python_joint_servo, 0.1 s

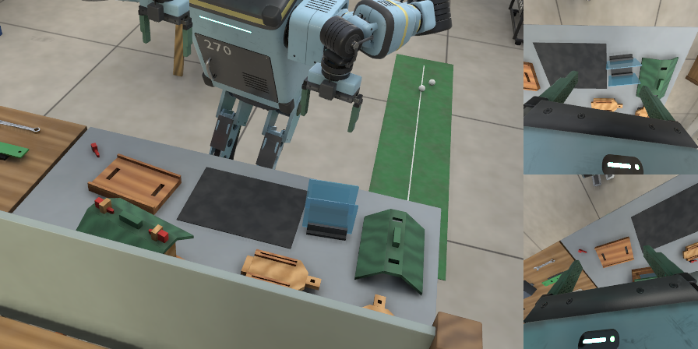R joints 134 8 -69 83 -72 115 -98, 432 -4 358, 0 1 -100, 0 100 1, 110. L joints 17 118 21 110 120 -91 28, 390 421 278, 0 0 -100, 0 100 0, 110. Torso joints 429. Base. Camera 1433 751 1022, -69 -32 -65, -47 88 6
right.servo_j([2.342, 0.145, -1.205, 1.441, -1.249, 2.002, -1.707])
right.gripper.move(0.110)
left.servo_j([0.293, 2.060, 0.367, 1.921, 2.100, -1.594, 0.480])
left.gripper.move(0.110)
torso.move(0.429)
base.move(0.000, 0.000, 0.000)

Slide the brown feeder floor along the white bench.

right.servo_j([2.343, 0.143, -1.206, 1.438, -1.250, 2.003, -1.708])
left.servo_j([0.291, 2.060, 0.367, 1.919, 2.100, -1.593, 0.479])
base.move(0.011, 0.030, -0.008)
